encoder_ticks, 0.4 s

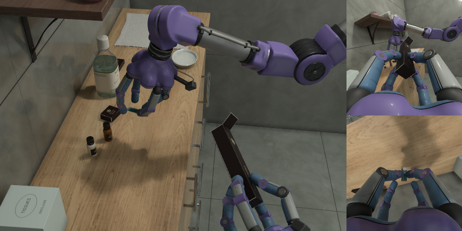R joints 43 0 72 37 -121 29, 773 -274 153, 30 -7 -95, 94 20 29, 40, tips 0 -15 177, 16 2 177, 0 44 185, -44 0 185. L joints 14 15 80 147 -100 70, 595 118 229, 14 -97 21, -82 0 57, 27, tips 0 26 179, 25 0 180, 0 -21 179, -26 0 180. Camera 815 658 873, -11 -77 -63, -99 15 0
2537,2045,2871,2470,676,2382,40,0,-15,177,16,2,177,0,44,185,-44,0,185,2207,2213,2960,3718,905,2842,27,0,26,179,25,0,180,0,-21,179,-26,0,180

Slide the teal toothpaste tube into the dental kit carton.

2477,2157,2983,2568,791,1867,37,0,-13,176,10,-2,174,0,44,185,-44,0,185,2252,2130,2890,3639,905,2814,12,1,17,175,12,2,174,1,-12,175,-15,3,175
